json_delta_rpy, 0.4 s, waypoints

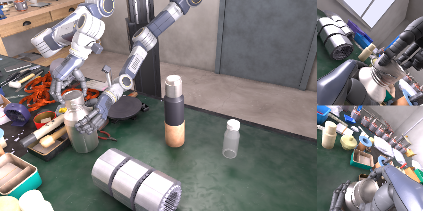R 527 -360 217, 2 0 -100, 35 -94 1, 59, tips 15 9 124, 24 83 126, 6 83 125, -10 43 56, -22 42 51. L 527 -367 132, 17 -97 -19, -98 -18 0, 95, tips 15 8 123, 21 -103 125, 4 -101 125, -12 -102 122, -28 -105 101. Camera 1317 -233 646, -82 17 -55, 24 97 -5

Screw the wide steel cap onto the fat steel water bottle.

{"right": {"position": {"x": 0.3, "y": 0.8, "z": -0.1}, "rotation": {"roll": 0.4, "pitch": 0.4, "yaw": 24.0}, "grip": 0.71, "thumb": {"thumb_x": -0.3, "thumb_y": -6.0, "thumb_z": 0.0}, "index": {"index_x": 0.0, "index_y": 5.1, "index_z": -0.1}, "middle": {"middle_x": -0.1, "middle_y": 5.1, "middle_z": -0.1}, "ring": {"ring_x": 0.7, "ring_y": 0.2, "ring_z": 0.6}, "little": {"little_x": 0.7, "little_y": -0.9, "little_z": 0.7}}, "left": {"position": {"x": 0.4, "y": 0.2, "z": -0.7}, "rotation": {"roll": 0.3, "pitch": 0.1, "yaw": -0.3}, "grip": 0.83, "thumb": {"thumb_x": -3.6, "thumb_y": -29.1, "thumb_z": 2.0}, "index": {"index_x": -0.4, "index_y": 13.8, "index_z": 3.1}, "middle": {"middle_x": -0.4, "middle_y": 11.0, "middle_z": 0.3}, "ring": {"ring_x": 0.8, "ring_y": 7.9, "ring_z": 1.5}}}
